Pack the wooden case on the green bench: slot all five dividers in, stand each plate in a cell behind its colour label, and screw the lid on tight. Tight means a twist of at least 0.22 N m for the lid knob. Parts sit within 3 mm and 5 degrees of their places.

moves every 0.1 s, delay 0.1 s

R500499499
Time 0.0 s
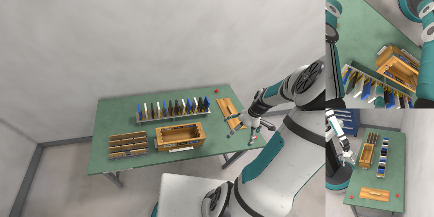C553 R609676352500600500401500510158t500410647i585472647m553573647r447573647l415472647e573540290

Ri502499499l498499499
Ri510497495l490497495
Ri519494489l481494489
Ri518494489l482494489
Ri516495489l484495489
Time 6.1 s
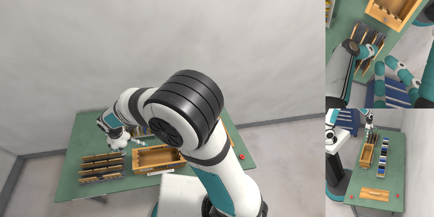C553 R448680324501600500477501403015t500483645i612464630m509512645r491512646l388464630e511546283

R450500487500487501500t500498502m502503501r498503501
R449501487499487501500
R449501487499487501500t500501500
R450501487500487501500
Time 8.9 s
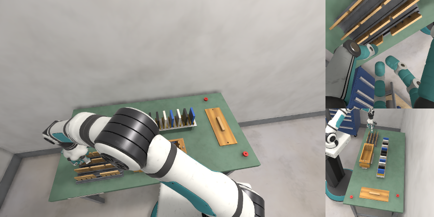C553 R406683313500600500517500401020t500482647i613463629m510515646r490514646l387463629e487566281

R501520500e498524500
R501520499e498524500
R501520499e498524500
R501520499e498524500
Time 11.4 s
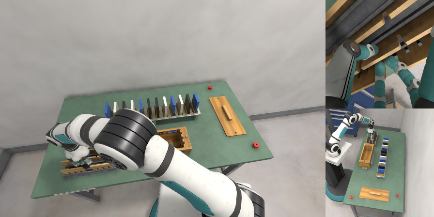C553 R406688313500600500517500401020t500482647i613463629m510515646r490514646l387463629e485568282

Rt500505500m498496500
Rt500505500m498496500r503496500
Rt500505500m498496500r503496500
Rt500505500m497496500r503496500
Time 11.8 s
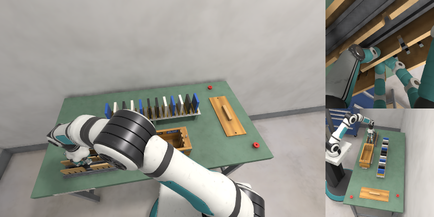C553 R406688313500600500517500401009t500489647i613463629m508511647r493510647l387463629e485569282

Rt500501500m497496500r500499500
Rt500503498m498499499r502497498
Rt500509495i498501502m495495496r505493495l502501502
Rt500515491i495502504m493491492r508489492l505502504
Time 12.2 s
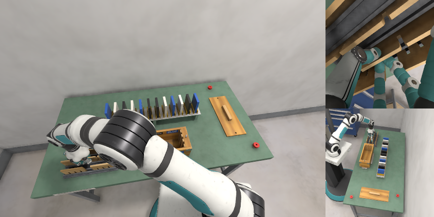C553 R406688313500600500517500401006t500490647i613463629m507509647r493509647l387463629e485569282

Rt500516490i493502506m492489491r509488491l507502506
R501491500i494502505r509487491l506502505
R501482500i494502505l506502505
R501467499i494502505l506502505
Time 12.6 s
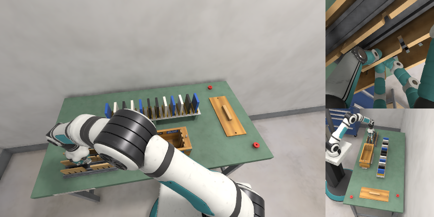C553 R406686313500600500517500401004t500492646i606466635m507509646r494508647l394466635e486568282

R501454499i494502504l506502504
R500446499i494502504l506502504
R501445500
R510448501i495501503l505501503
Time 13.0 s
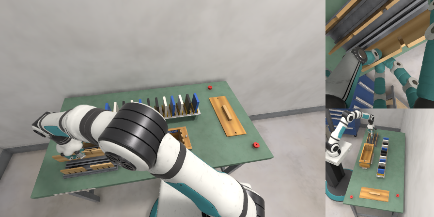C553 R405667313500600500517500401004t500492646i599468640m507509646r494508647l401468640e491561280

R521454502
R536470503
R548487505i497501501l503501501
R554498506
